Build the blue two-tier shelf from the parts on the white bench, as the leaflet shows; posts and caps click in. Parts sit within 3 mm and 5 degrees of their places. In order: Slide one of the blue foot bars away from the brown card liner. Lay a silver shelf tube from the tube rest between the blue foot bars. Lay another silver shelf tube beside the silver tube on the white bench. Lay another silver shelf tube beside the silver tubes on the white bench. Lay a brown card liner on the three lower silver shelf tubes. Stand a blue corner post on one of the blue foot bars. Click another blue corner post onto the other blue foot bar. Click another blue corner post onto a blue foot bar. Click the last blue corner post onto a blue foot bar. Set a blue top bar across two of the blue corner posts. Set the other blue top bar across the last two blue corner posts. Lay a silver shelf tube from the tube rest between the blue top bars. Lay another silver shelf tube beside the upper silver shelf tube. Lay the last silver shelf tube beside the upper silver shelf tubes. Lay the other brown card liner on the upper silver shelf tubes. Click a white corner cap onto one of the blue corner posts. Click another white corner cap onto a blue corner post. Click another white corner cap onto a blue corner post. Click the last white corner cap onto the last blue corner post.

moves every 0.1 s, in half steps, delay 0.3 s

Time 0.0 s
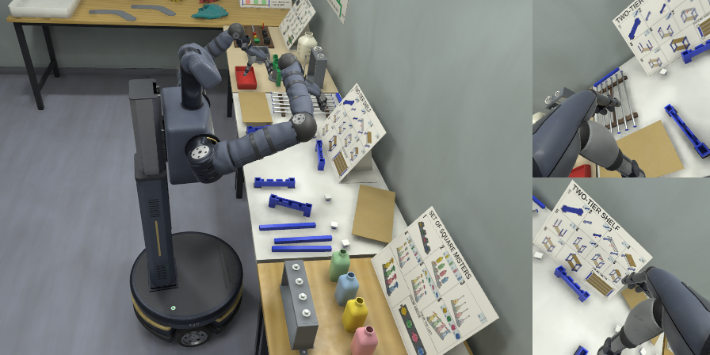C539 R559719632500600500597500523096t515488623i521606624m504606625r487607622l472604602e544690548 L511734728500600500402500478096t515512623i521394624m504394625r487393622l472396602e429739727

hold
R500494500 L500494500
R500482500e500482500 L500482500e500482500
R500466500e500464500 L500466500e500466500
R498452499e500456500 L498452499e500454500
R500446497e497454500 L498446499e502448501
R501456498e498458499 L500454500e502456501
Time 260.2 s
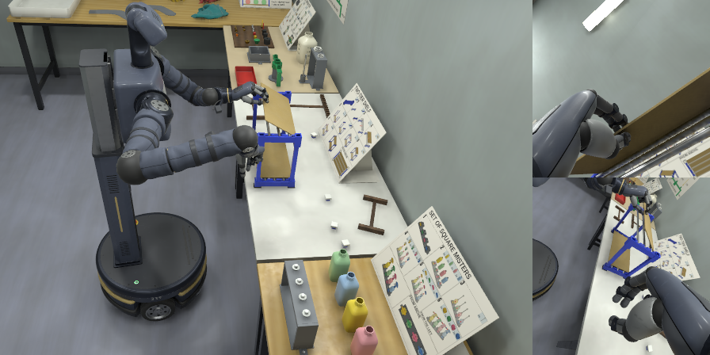C539 R500720528500600500519500598019t515530624i524564625m506564626r490540566l479539560e425692490 L518728651587549505451587498000t515461623i523447625m505447624r490457556l478459551e440763717

L494530500e485504508
L497524500t501488496i499507497m500506497
L498516499502500501500t500495498i499502499m500502499
Lt500499499i500499500m500499500
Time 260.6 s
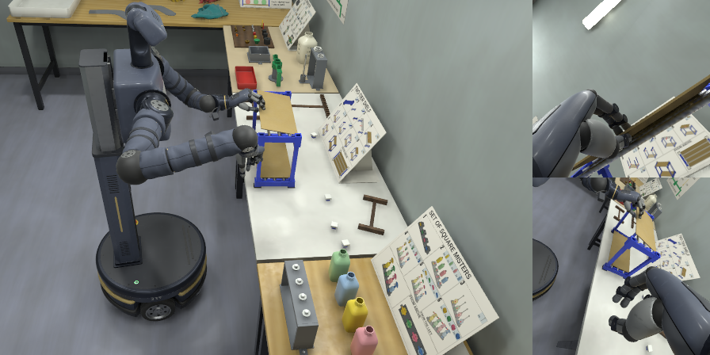C539 R500720528500600500519500598019t515530624i524564625m506564626r490540566l479539560e425692490 L515736651587548505452587498000t515462624i523448624m505447624r490457556l478459551e434766718

Lt500500499i500497500m500498500
Lt500501499i500496500m500497500
Lt500503500i500496500m500496500
Lt500504500i500493500m500494501r500502504l500500503
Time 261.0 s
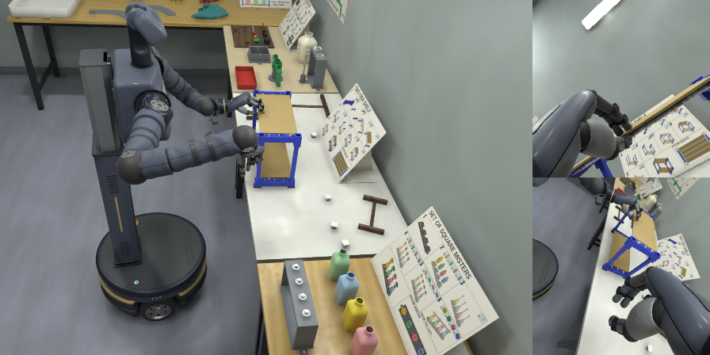C539 R500720528500600500519500598019t515530624i524564625m506564626r490540566l479539560e425692490 L515739651587548506452588499003t515465625i523447625m506447624r490457556l478459551e433766719

Li500495501r500501503l500501503
Lt500501500m500496501r500502507l501502506
Lr500501504l500501503
Lm501499501r500500504l500500503
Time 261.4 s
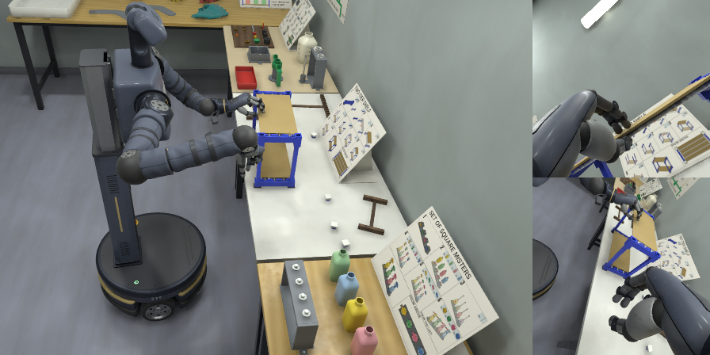C539 R500720528500600500519500598019t515530624i524564625m506564626r490540566l479539560e425692490 L515739651587549506451587499011t515468624i523442624m506442624r490457557l478459552e433767719

Lr500500502l500500502
Li500499500r500500502
R503502500 L497500500r500500502
R520508502502504501500 L480500501r500500502l501500501
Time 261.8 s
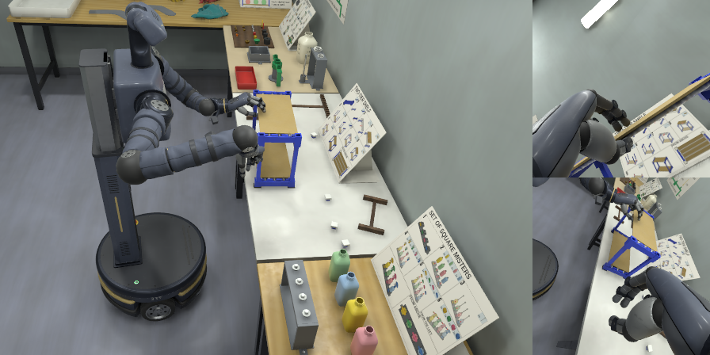C539 R500720528500600500519500598019t515530624i524564625m506564626r490540566l479539560e425692490 L515739651587549506451587499015t515469624i523438625m506438625r490459563l478460557e433766719

R543518503502508501500 L463498500r500501501
R569530510502510504500 L452488497r500501501
R586540517503514505500t500499500i500502500m500501500 L452480497
R595544525503520505500 L465494504500500503500
